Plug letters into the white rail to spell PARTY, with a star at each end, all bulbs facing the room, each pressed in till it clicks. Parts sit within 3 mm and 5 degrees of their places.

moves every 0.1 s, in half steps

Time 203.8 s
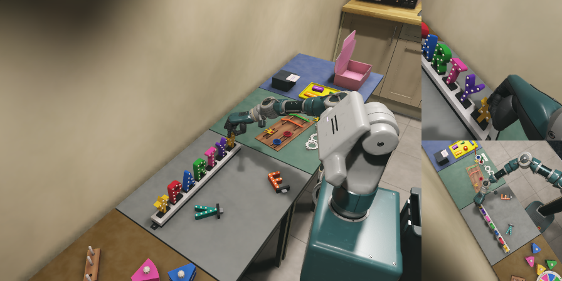C540 R510731538465594499409466524000t521544580i517550625m506544575r490540566l477538560e600660481

R506540500
R504540500i501497499
R504540500
hold
Ri500495498
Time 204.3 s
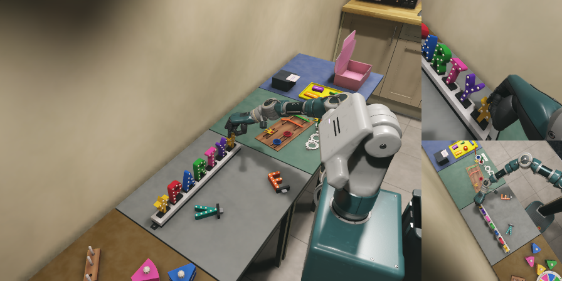C540 R511732538462593499410464524000t521544580i518551626m506544575r490540566l477538560e600661481

hold
hold
Ri500496499
hold
Ri500495498
R500528500i501493497
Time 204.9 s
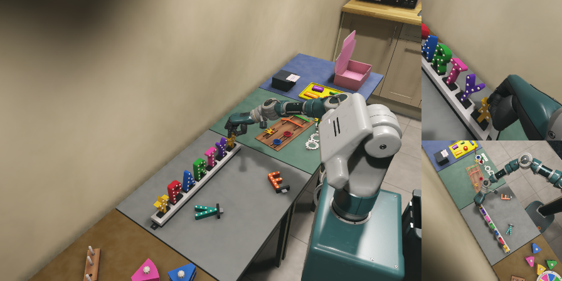C540 R511732538462593499410464524000t521544580i517551625m506544575r490540566l477538560e600662481

R494506498i501492497
R494478498i502490496
R498446495i501492497
R507418488
R521414474i500502501
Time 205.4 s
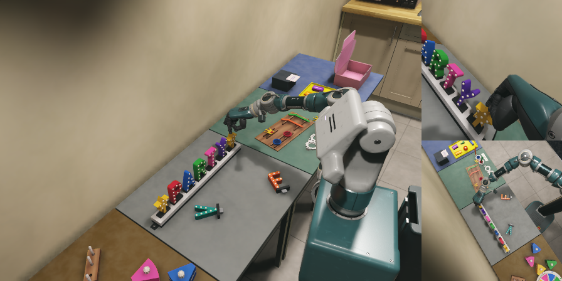C540 R510723538465594499409466524000t521544580i518541622m506544575r490540566l477538560e603655481

R534428466i499504502
R543448465e542448480
R543462465i499504502
R540468468
R532472472
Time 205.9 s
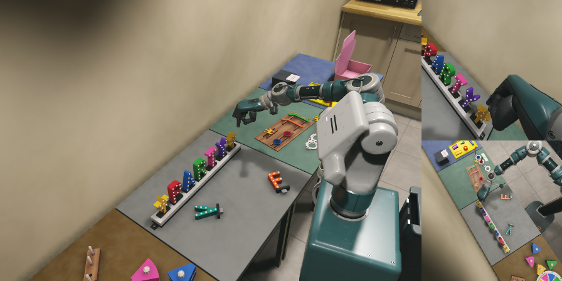C540 R520710530465594499409466524000t521544580i517546624m506544575r490540566l477538560e614641475

R526478478
R517486483
hold
R501496496
hold
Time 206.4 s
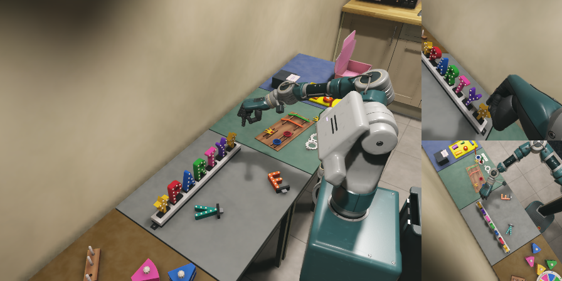C540 R523707527465594499409466524000t521544580i517546624m506544575r490540566l477538560e617637473

hold
hold
hold
hold
hold
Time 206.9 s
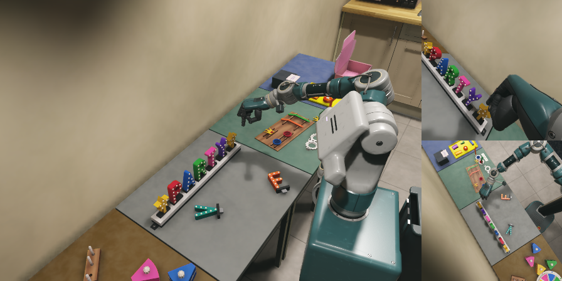C540 R523707528465594499409466523000t521544580i517546624m506544575r490540566l477538560e617637473

hold
hold
hold
hold
hold
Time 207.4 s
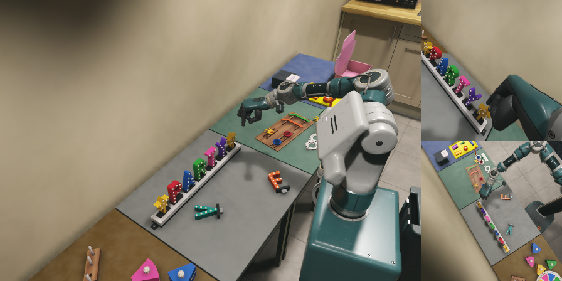C540 R523707528465594499409466523000t521544580i517546624m506544575r490540566l477538560e617637473

done
